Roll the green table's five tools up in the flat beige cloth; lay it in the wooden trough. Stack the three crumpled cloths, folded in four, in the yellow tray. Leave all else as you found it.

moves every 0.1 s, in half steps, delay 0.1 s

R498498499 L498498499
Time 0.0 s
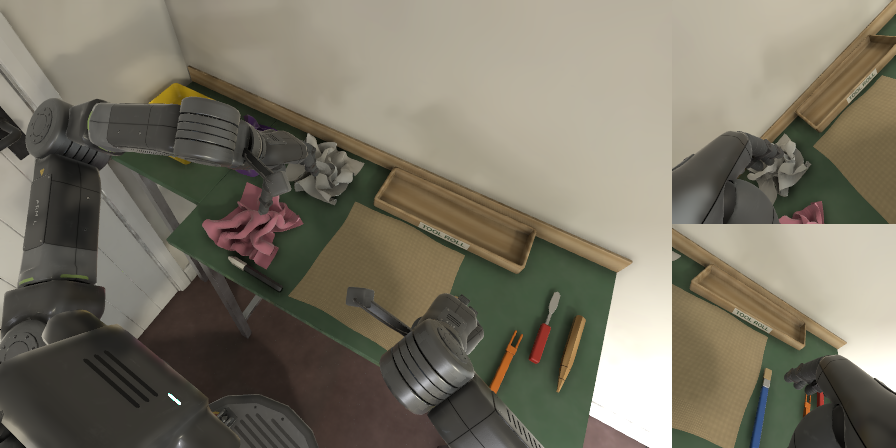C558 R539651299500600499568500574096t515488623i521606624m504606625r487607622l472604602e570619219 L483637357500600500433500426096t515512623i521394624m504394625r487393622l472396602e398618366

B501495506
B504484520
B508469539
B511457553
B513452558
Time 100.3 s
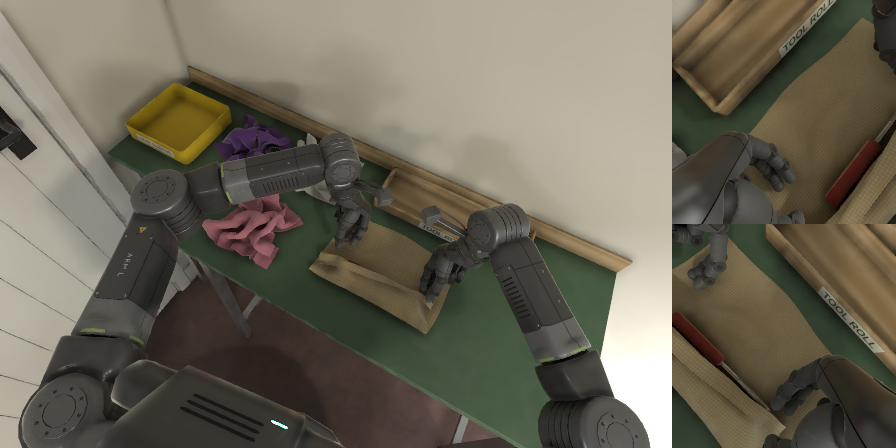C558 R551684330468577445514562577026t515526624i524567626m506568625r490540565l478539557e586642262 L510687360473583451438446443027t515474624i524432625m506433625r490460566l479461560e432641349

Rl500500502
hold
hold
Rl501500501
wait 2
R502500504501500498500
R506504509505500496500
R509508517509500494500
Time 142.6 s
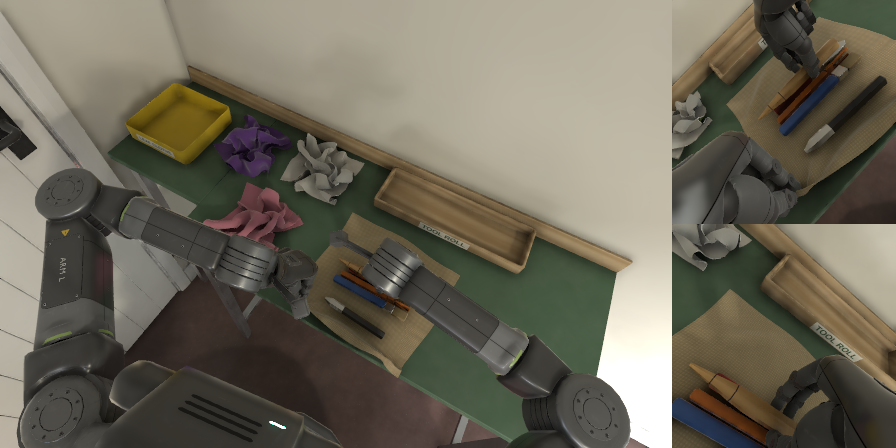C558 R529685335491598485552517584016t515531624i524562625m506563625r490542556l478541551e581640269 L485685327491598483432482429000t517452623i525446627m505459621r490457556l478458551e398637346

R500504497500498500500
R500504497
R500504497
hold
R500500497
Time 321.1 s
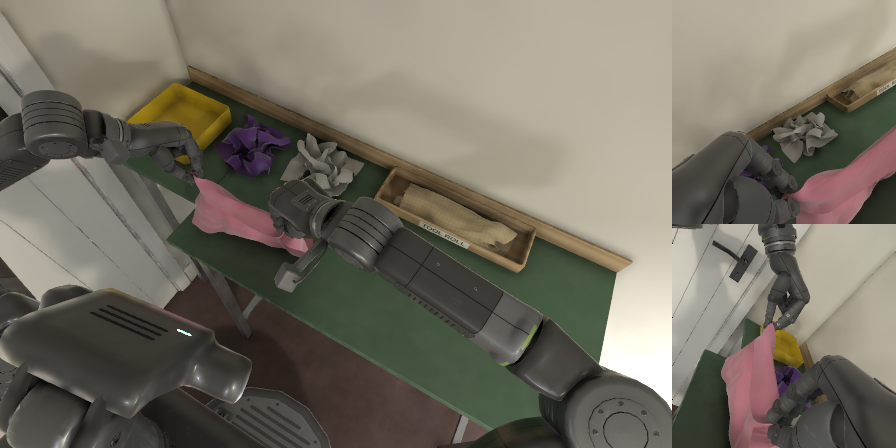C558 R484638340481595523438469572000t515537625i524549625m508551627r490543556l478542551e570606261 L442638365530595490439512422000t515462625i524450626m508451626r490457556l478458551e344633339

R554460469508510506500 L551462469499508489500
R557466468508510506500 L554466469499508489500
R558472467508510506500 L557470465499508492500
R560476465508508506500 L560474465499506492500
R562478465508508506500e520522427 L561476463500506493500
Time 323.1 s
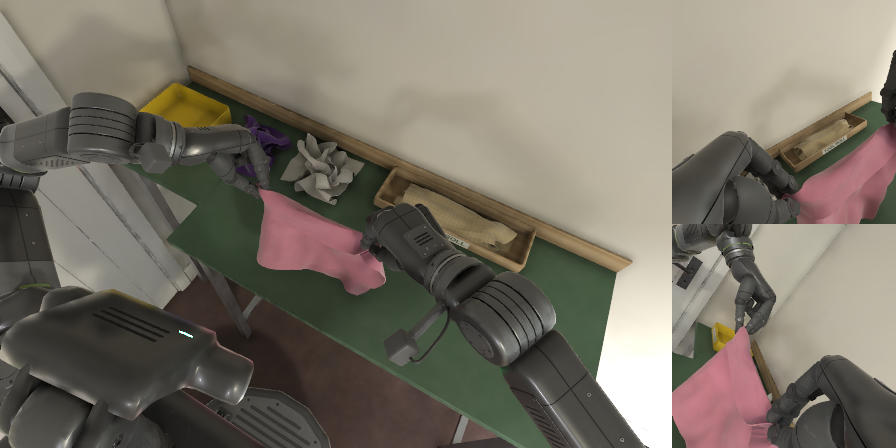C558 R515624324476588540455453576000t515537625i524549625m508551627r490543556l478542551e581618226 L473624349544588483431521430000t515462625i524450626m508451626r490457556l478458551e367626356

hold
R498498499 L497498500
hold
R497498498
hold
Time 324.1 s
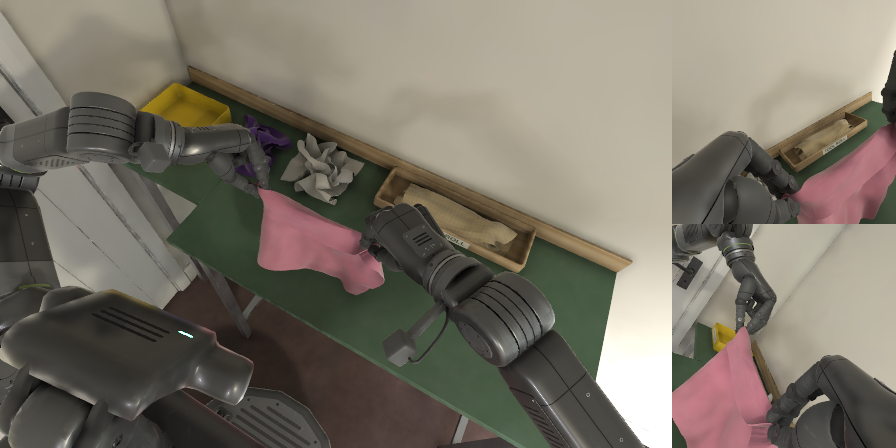C558 R515624324476588540455453576000t515537625i524549625m508551627r490543556l478542551e581618227 L472624349544588483431521430000t515462625i524450626m508451626r490457556l478458551e367626355

hold
hold
R502498494 L502500494
R507498488 L507506488502500501500
R513498480 L513516480502500504500
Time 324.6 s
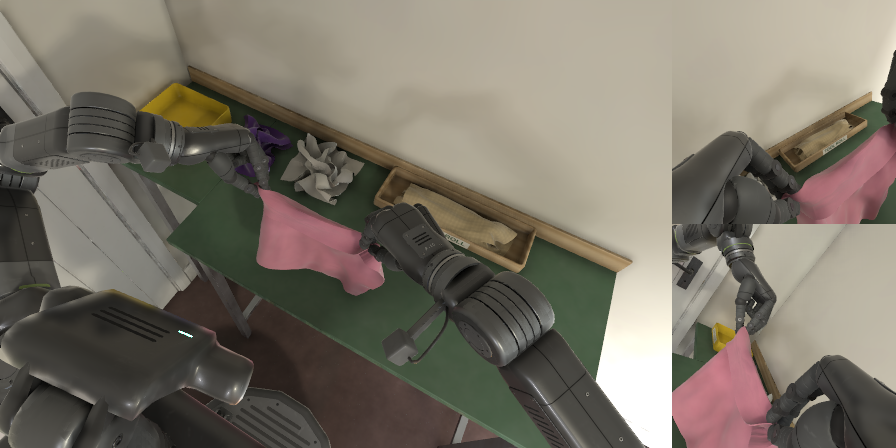C558 R515624324476588540455453576000t515537625i524549625m508551627r490543556l478542551e581618226 L472624349544588483431521430000t515462625i524450626m508451626r490457556l478458551e367626355

R518500473 L518524473
R521500469 L521528469500498503500
R521500466 L521530466502498504500
R520500467 L521528469501498506500
R522504471 L521528473501500506500
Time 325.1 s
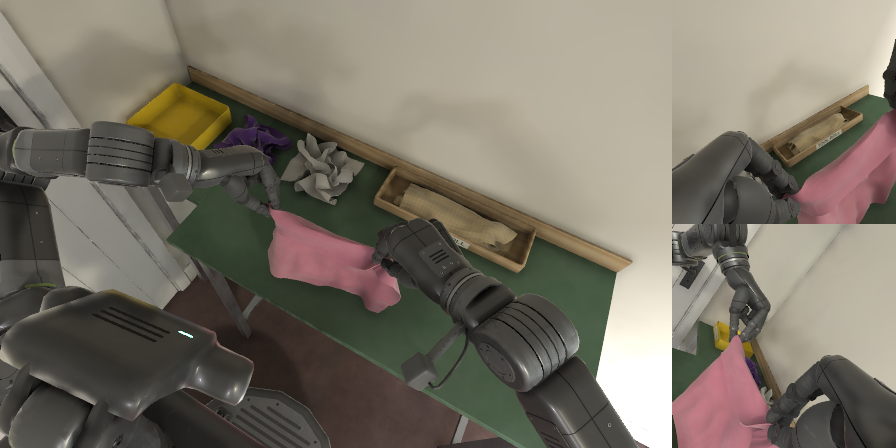C558 R521624317476588540455453576000t515537625i524549625m508551627r490543556l478542551e582623217 L478631342541590485431519430000t515462625i524450626m508451626r490457556l478458551e374625359

R521508479498500499500 L520530480499500504500
R519514489 L519532489500500503500
R517520501497500498500 L518534499501498506500
R517528511495500496500 L516536509501498506500
R515532519495500496500 L517534518501498506500e511508506
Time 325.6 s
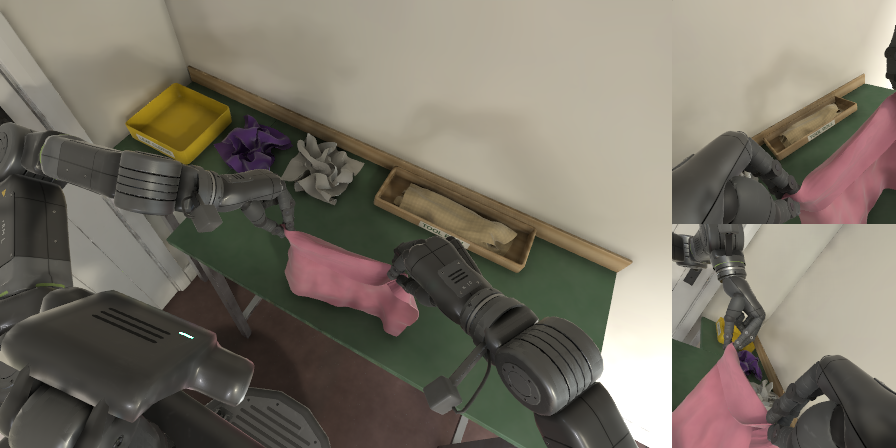C558 R526628314477589539455455577000t515537625i524549625m508551627r490543556l478542551e582626214 L483640339536592485431516429000t515462625i524450626m508451626r490457556l478458551e381627361

R515534524495500496500 L516536522499498504500
R515532527495500496500 L516532525499496504500
R517530528e501500521 L517532528501496506500
R517528531497498498500e504498521 L517528531502498504500
R517528531497498498500e502498524 L517528531501498506500
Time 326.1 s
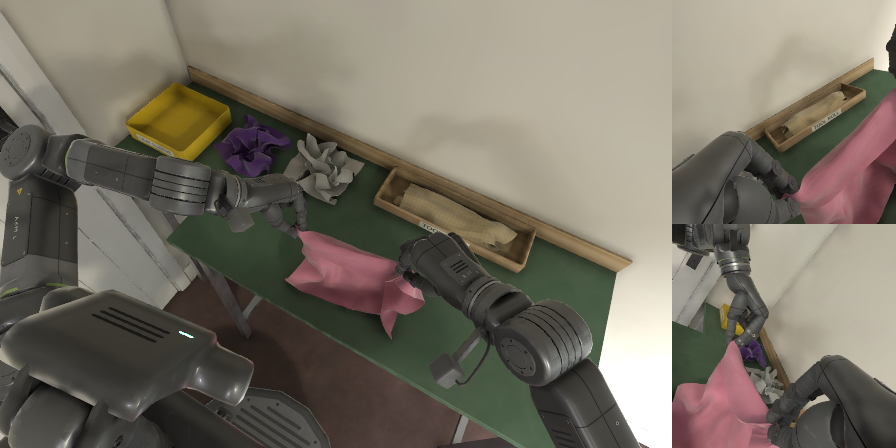C558 R531637321479591536453459578000t515537625i524549625m508551627r490543556l478542551e582627218 L487649346532594486432513428000t515462625i524450626m508451626r490457556l478458551e384630362

R516526532497498498500 L519528532499498504500
R516526532497500498500 L519526532499498504500
R517528533495498496500 L517528533501498506500
R517526533 L517528533
R517526533497498498500 L519526532502498504500
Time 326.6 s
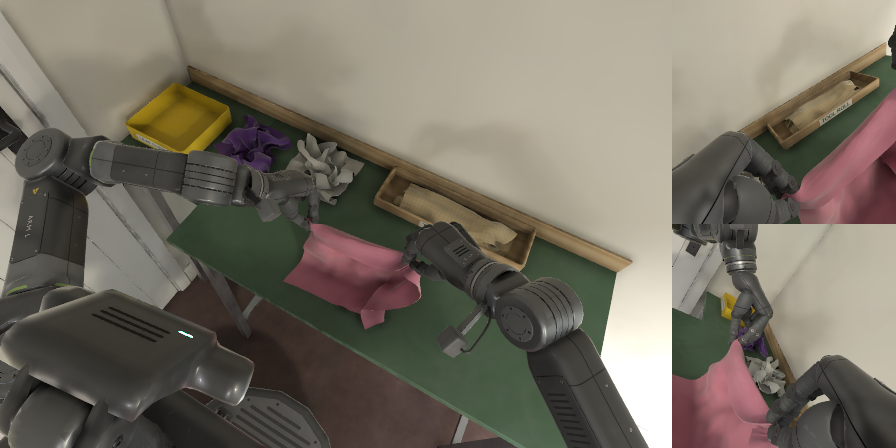C558 R535644329480593532451463579000t515537625i524549625m508551627r490543556l478542551e583627226 L492657354528595486433509427000t515462625i524450626m508451626r490457556l478458551e388633364

R519526532497500498500 L517526531499496504500
R517526533495498496500 L519526532499496504500
R517526533 L519526532501498506500
R517524533497498498500e499502534 L517524531501498506500
R517524533495498496500e498498536 L517524531501498506500
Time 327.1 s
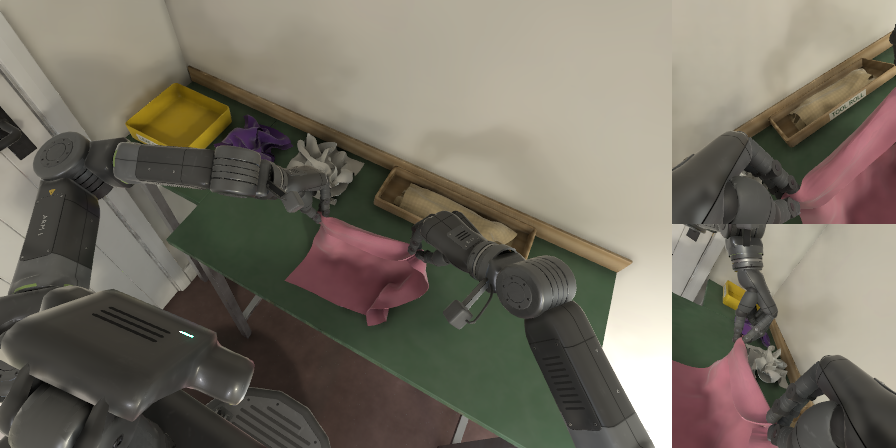C558 R540652338482594528449466579000t515537625i524549625m508551627r490543556l478542551e583629234 L497664363524596487434506425000t515462625i524450626m508451626r490457556l478458551e393636365

R517522533496498495500e496498538 L517522531501498506500
R516522535496498495500 L517522531499498504500
R519522535 L517522531499498504500
R519524535497498498500 L517524531501496506500
R517524533497498498500 L517522531e523500503
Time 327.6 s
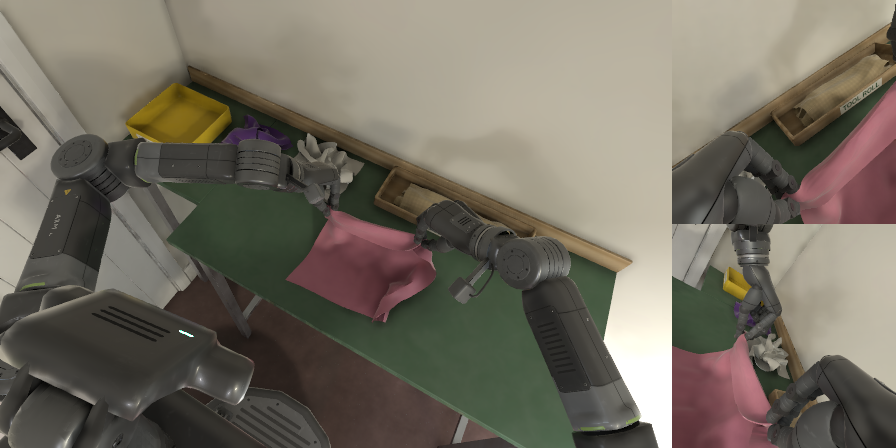C558 R545658347484596525447470579000t515537625i524549625m508551627r490543556l478542551e582630243 L502670371519597486435502424000t515461625i524450626m508451626r490457556l478458551e398638365

R514520531495498496500 L515520527499498504500
R512516524 L510516523499498504500
R508510519 L509510514
R506506509 L504506508
hold
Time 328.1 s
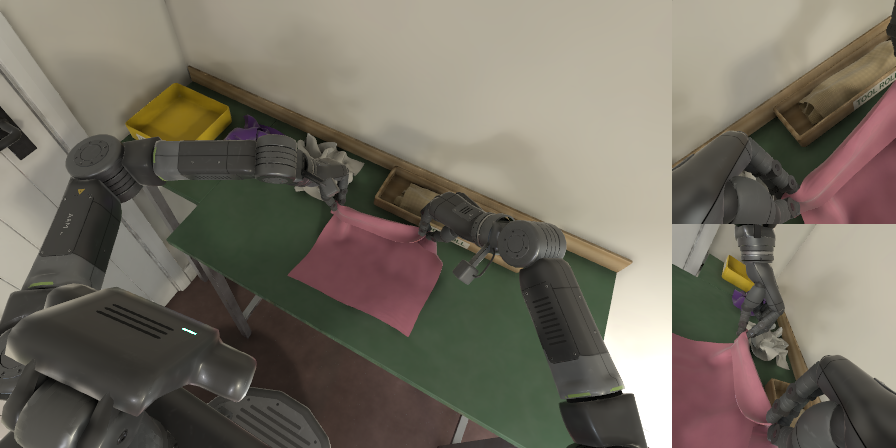C558 R549664354485596522445474579000t515537625i524549625m508551627r490543556l478542551e581632249 L505675377516598486436500423000t515461625i524450626m508451626r490457556l478458551e402638366

R498498499498500499500
hold
hold
hold
R493500492 L495498494502500501500
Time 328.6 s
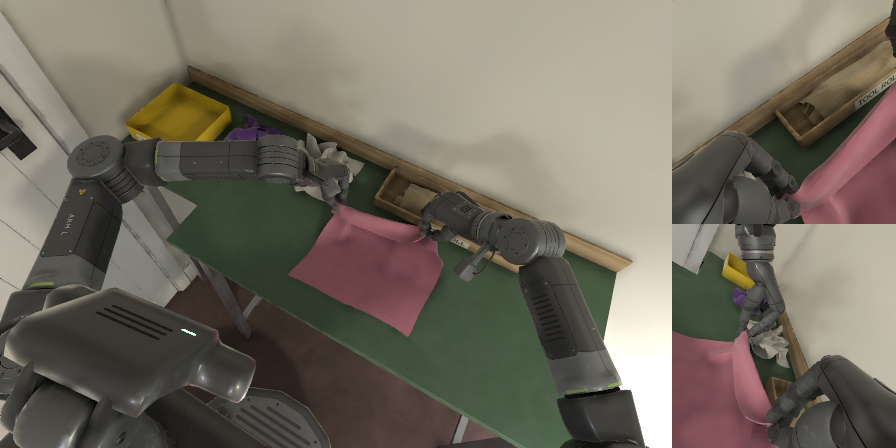C558 R549664354486597521445474580000t515537625i524549625m508551627r490543556l478542551e581632249 L505675377516598486436500423000t515461625i524450626m508451626r490457556l478458551e402639366

R488504483498498499500 L493498490
R481508473497496498500e503494487 L488498483502498501500
R476512466497496498500e504496478 L485498481
R472512464497496498500e504498478 L483500477502498501500
R475516463497496498500e504502478 L483502477500498503500
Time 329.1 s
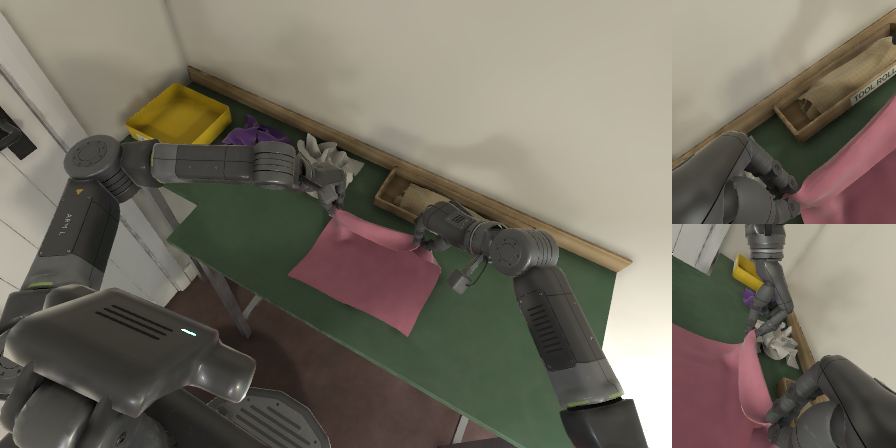C558 R545667347486597519443477579000t515537625i524549625m508551627r490543556l478542551e582631245 L503675373516598488437500422000t515461625i524450626m508451626r490457556l478458551e400638365

R475514463497494498500 L485502473502498504500
R476514462497494498500 L483502472
R476514462495496496500 L482502471503498502500
R476514462495496496500 L480502470502496501500
R475514463497496498500 L480502470500496503500
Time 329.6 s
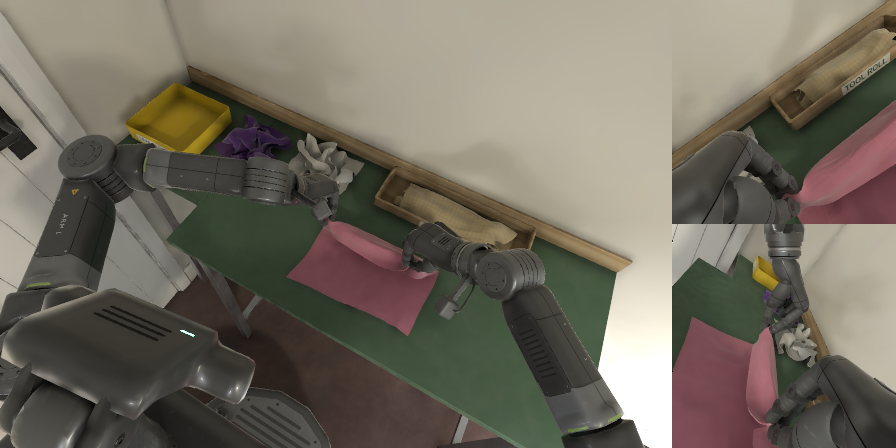C558 R540670339488598516439480577000t515537625i524549625m508551627r490543556l478542551e583632240 L499677367514599490439500421000t515461625i524450626m508451626r490457556l478458551e399638365

R475516463497496498500 L482502471500498503500
R476516462495494496500 L482504471502498504500
R476514462495494496500e502498481 L482504471502498504500
R478516463495494496500e502496481 L480506470502498504500
R477516465495494496500 L479506469500498503500
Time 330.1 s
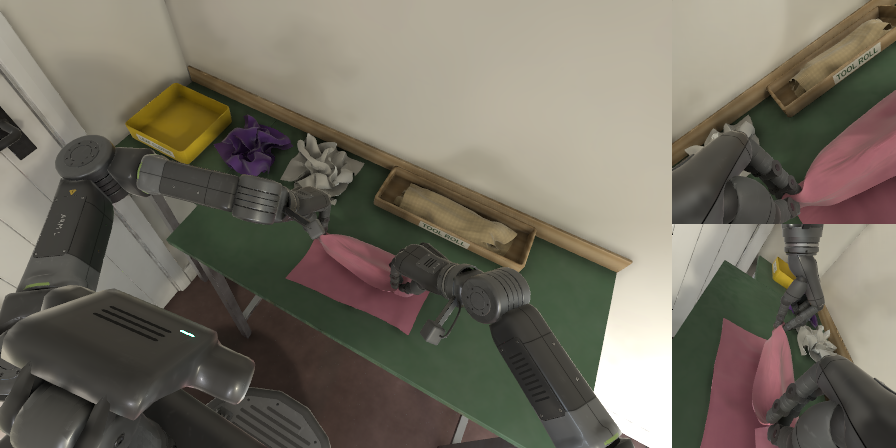C558 R534675329491599512435485575000t515537625i524549625m508551627r490543556l478542551e583632234 L494678359511599491441500419000t515461625i524450626m508451626r490457556l478458551e398638365

R477518465495492496500 L480508467499498504500
R478518466495492496500 L481508468499496504500
R478518466495492496500 L481510468499498504500
R480516470495494496500 L483508472499498504500e503496500
R484512475497496498500 L486506479499498504500e502494501
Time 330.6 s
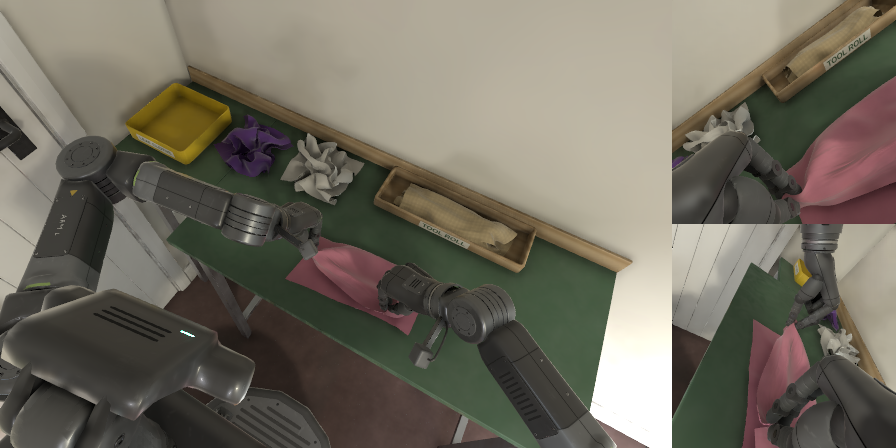C558 R529680320493600507430490571000t515537625i524549625m508551627r490543556l478542551e584633231 L490681351508599491443497418000t515461625i524450626m508451626r490457556l478458551e398638365

R489508484498496499500 L491502486
R493504492 L493502492
hold
hold
hold
R502488504500502500500 L502494504
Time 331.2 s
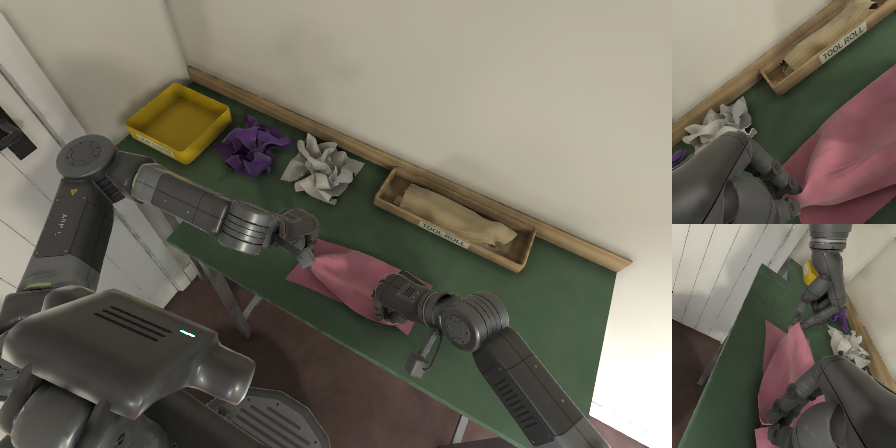C558 R528682318493600506429491570000t515537625i524549625m508551627r490543556l478542551e584633230 L489681349506599491443496418000t515461625i524450626m508451626r490457556l478458551e398638365

R507478513502504501500 L506490512500502497500
R515466524505506504500 L511484521501502496500
R517462531506508505500 L514482528502504494500
R519458535506508505500 L517480531502504494500
R520460536506508505500e498488516 L517482531500504493500
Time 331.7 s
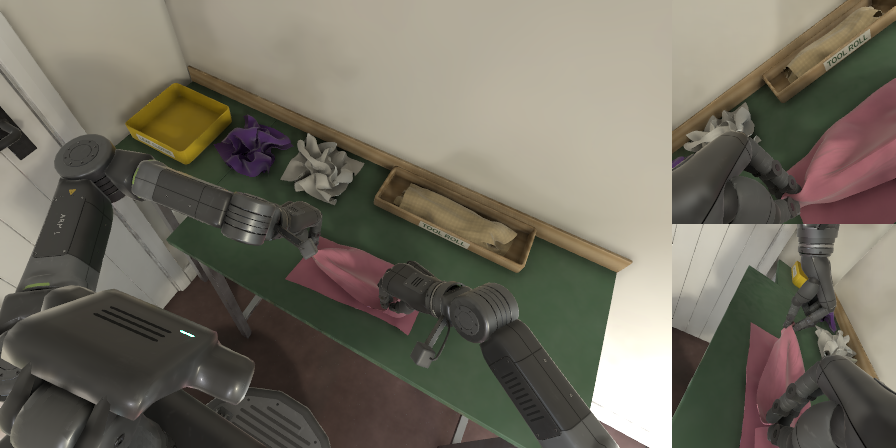C558 R531675323491599510432487572000t515537625i524549625m508551627r490543556l478542551e584632232 L492679354509599492441499419000t515461625i524450626m508451626r490457556l478458551e398638365

R524464538506508505500e498486516 L519484532499504494500
R524468541505506504500 L517488533498504496500
R524472544505506504500 L517490533496502495500
R526474545505506504500 L517490533496502495500
R526476545505508504500 L517492533498504496500
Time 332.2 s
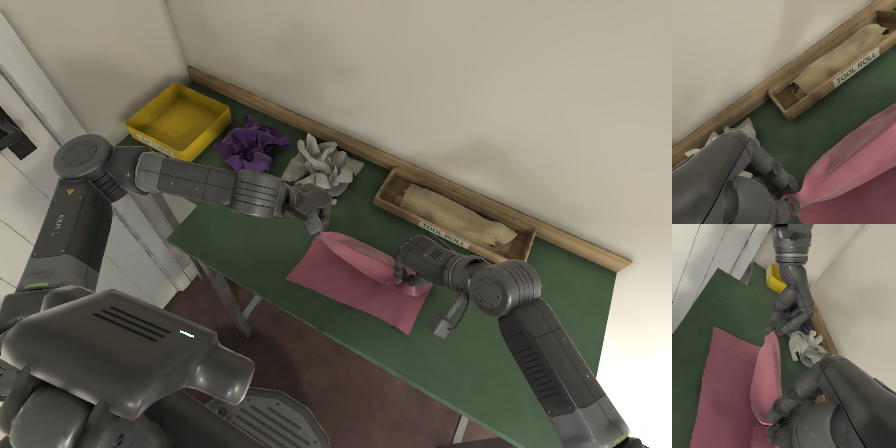C558 R537667334488598515437481576000t515537625i524549625m508551627r490543556l478542551e583630237 L497676363513599489439500421000t515461625i524450626m508451626r490457556l478458551e398638365

R528480546506506502500 L520494533498504496500
R528488546506506502500 L519500532e510500500
R528494546503506502500 L519502532498502496500e510500500
R528500546 L517504531
R524502541502504501500 L514508528500502497500
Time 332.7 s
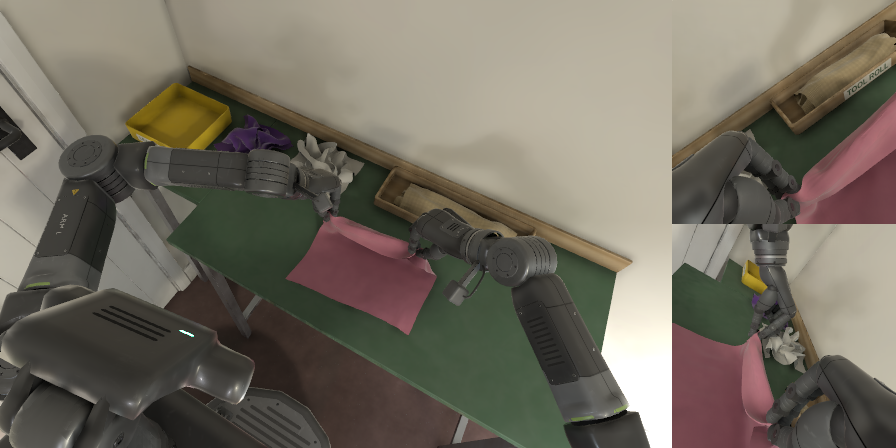C558 R544664346486597518442477578000t515537625i524549625m508551627r490543556l478542551e582631245 L502675371515598487437500422000t515461625i524450626m508451626r490457556l478458551e400638365

R519502532 L511506521
R513498520503502500500 L507502513
R504498508 L504498505
hold
hold
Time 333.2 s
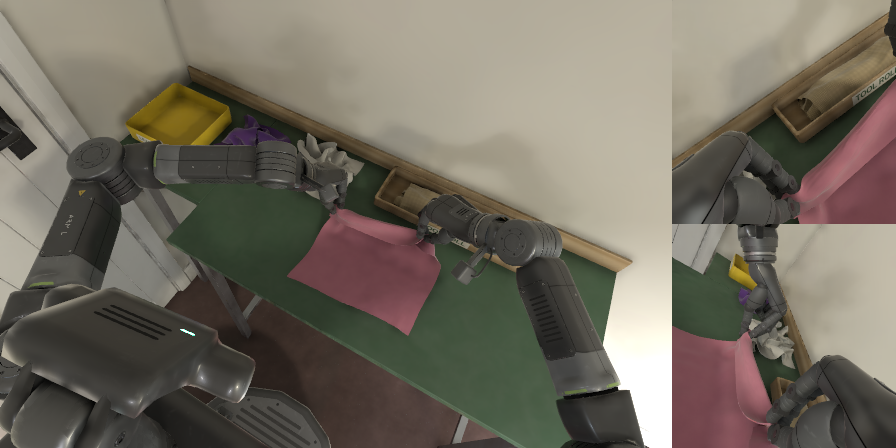C558 R548665353486597520443476579000t515537625i524549625m508551627r490543556l478542551e581632249 L504677376516598487437500423000t515461625i524450626m508451626r490457556l478458551e401639365

hold
R493504492 L495500494
R489508484498498499500e502494491 L491500488
R484516475497496498500 L487502480500498503500
R479518469495494496500 L484504475502496504500
R477522465495494496500 L483506472502496504500
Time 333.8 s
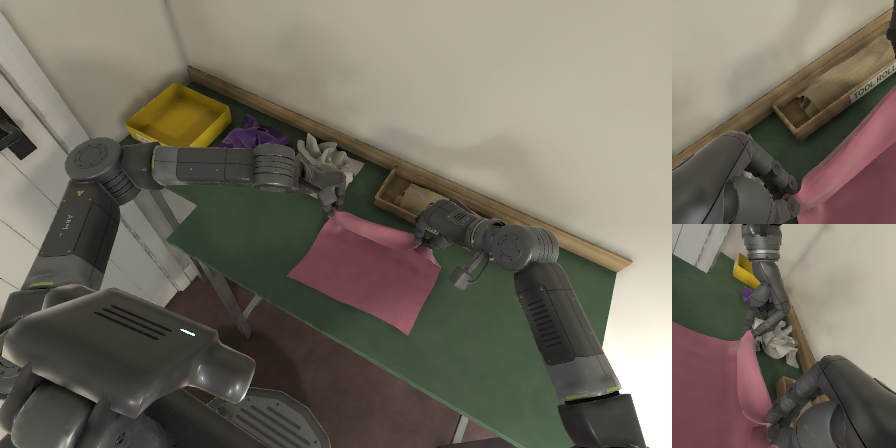C558 R546668349487597518442477578000t515537625i524549625m508551627r490543556l478542551e582631246 L503678373515598487437500422000t515461625i524450626m508451626r490457556l478458551e400640365

R477520465495494496500 L484506475503496502500
R475522463495494496500 L484506475502496504500
R475522463494494495500 L485504476
R477520465495494496500 L486504479499498504500
R477518465495492496500 L486506479499498504500
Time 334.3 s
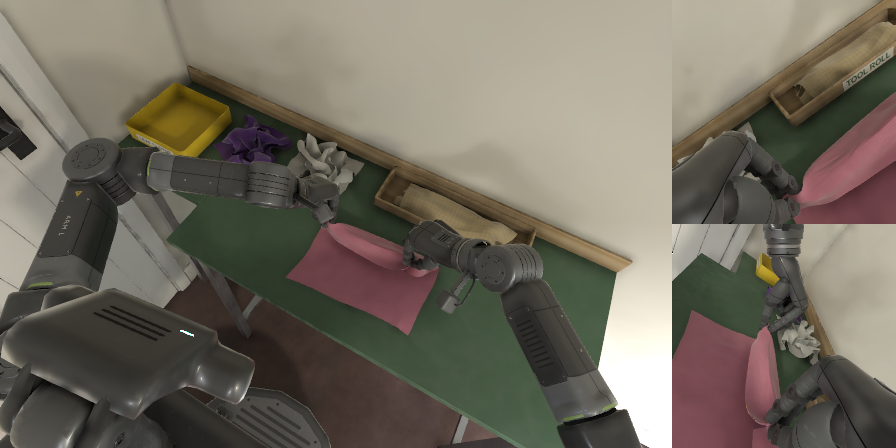C558 R541674340489599513437483576000t515537625i524549625m508551627r490543556l478542551e583633242 L499679367513599490440500420000t515461625i524450626m508451626r490457556l478458551e399640365

R475520463495492496500 L487506477501498506500
R475520463495492496500e503496487 L487506477501498506500e502492501
R476518466495494496500 L487504480
R479514469495494496500 L488502483500498503500
R484510475 L491502486500498503500
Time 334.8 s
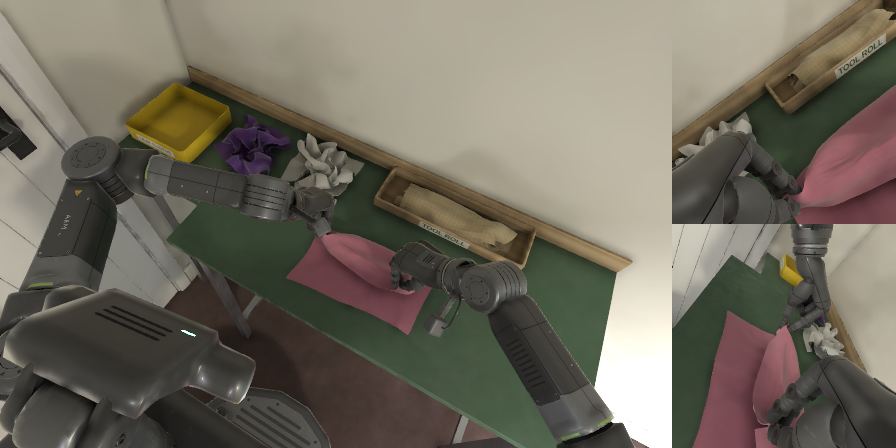C558 R535679331492599509432488572000t515537625i524549625m508551627r490543556l478542551e583633238 L496681362509599490441497419000t515461625i524450626m508451626r490457556l478458551e399639365

R488508483498496499500 L493502490
hold
hold
R498496499 L498498499
hold
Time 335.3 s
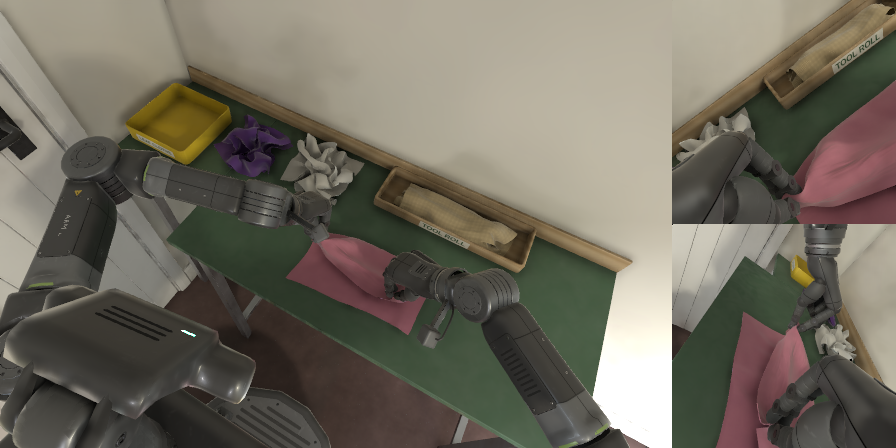C558 R533681328492599508430489571000t515537625i524549625m508551627r490543556l478542551e583633237 L495682360508599490442497419000t515461625i524450626m508451626r490457556l478458551e400639365

hold
R496500495498498499500 L496500495502500501500
R495504494500496497500 L494502491502498501500
R493506490498494496500 L491506486503498502500
R491508486498492496500 L491508483505498504500
R489510484497492498500 L489508481505498504500
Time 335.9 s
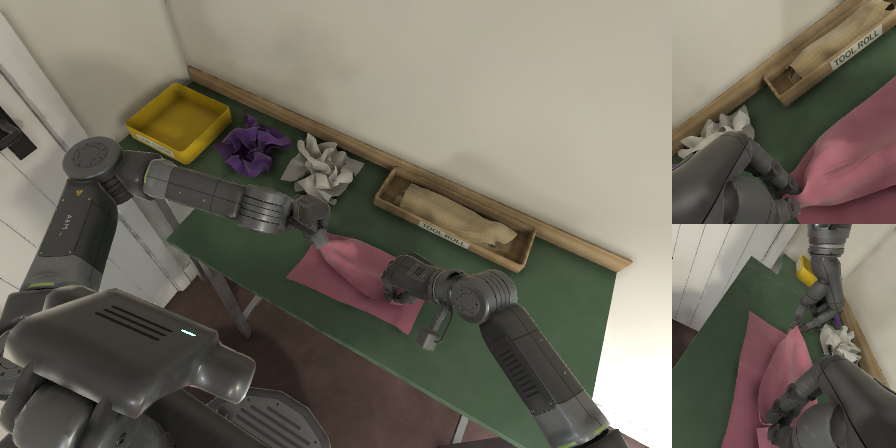C558 R533682327494600506428491569000t515537625i524549625m508551627r490543556l478542551e583633237 L494683359507599492443497418000t515461625i524450626m508451626r490457556l478458551e400639365

R489510484497492498500 L489508481505496504500
R491510486495490496500 L487510480504496505500
R491510486496490495500 L489510479504496505500
R491512486496490495500 L489510481506496505500
R493512487496488495500 L489508481506496505500
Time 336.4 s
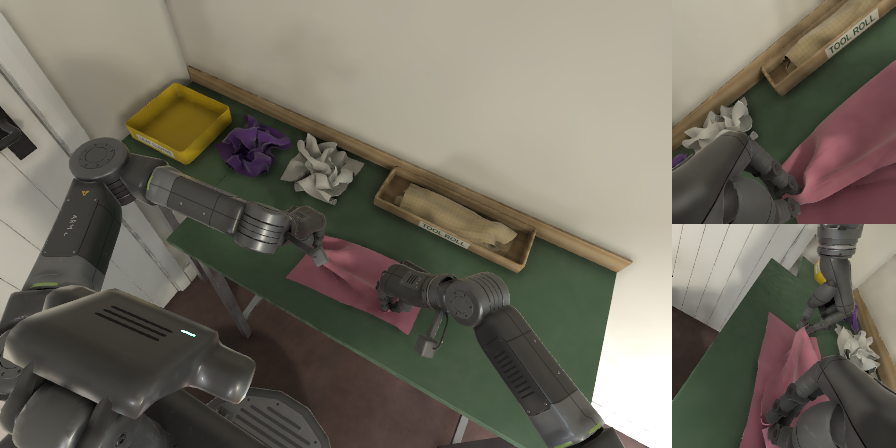C558 R531685323497600503422496562000t515537625i524549625m508551627r490543556l478542551e583634238 L491686354503600497446499416000t515461625i524450626m508451626r490457556l478458551e403640366

R491514488497488498500 L491510483505496504500
R492514491497490498500 L491510486505496504500
R492514494498494496500 L493514492
R494514498500494497500 L497514498
R494512501 L499512502
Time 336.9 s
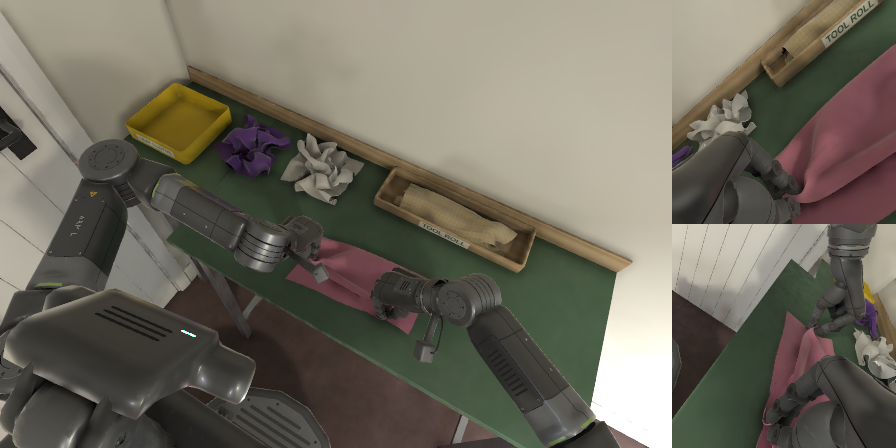C558 R529689321500600501417499556000t515537625i524549625m508551627r490543556l478542551e583635239 L490689351500600500448500415000t515461625i524450626m508451626r490457556l478458551e405641366

R494508501 L499512502500500500500
R497504500498500499500
Rm498491495 L500508500
hold
hold
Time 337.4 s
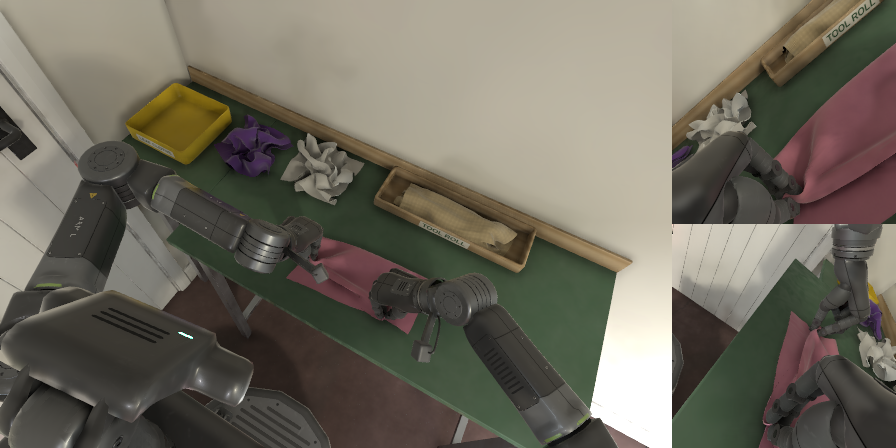C558 R529690321500600500417500555000t515537625i524549625m507550627r490543556l478542551e583635240 L490690352501600500448501415000t515461625i524451625m508451626r490457556l478458551e405642366

hold
R500498500 L498504499
R502492501 L500500500498500503500
R503484502498500499500 L502494501496500505500e502488501
R503476502498500496500 L502488501495500504500
R503472500 L499484502495500504500
R502474501498500496500 L499482502495500504500
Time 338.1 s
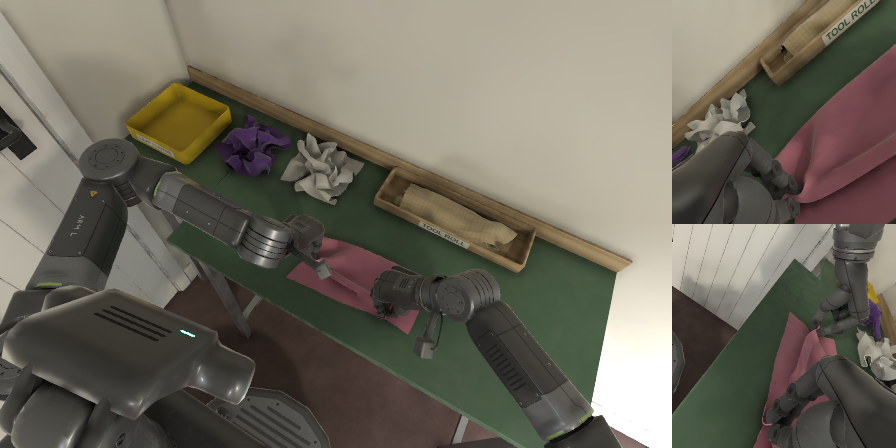C558 R530688322501600499416501555000t515537625i524549625m507551627r490543556l478542551e583634241 L491689352499600498448498415000t515461625i524451625m508451626r490457556l478458551e406640366

R503480502 L501484506495500504500
R499488504498500496500 L502490507496500502500
R495500504 L503498510
R490510507e497492513 L503504510
R487516507498500499500e497498518 L504510511
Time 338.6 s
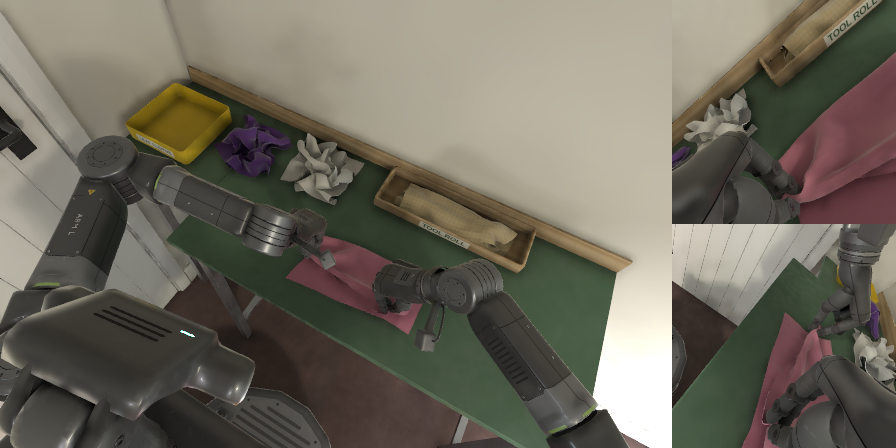C558 R530684323504600498417504555000t515537625i524549625m507551627r490543556l478542551e582632243 L491687354496600494448493415000t515461625i524451625m508451626r490457556l478458551e406639366

R486516509e498502516 L504510511501500498500
R487516507500500500500 L504510511504500498500
R487514507502500501500 L503508510505500496500
R488510506 L501506506
R492506504502500501500 L500504503
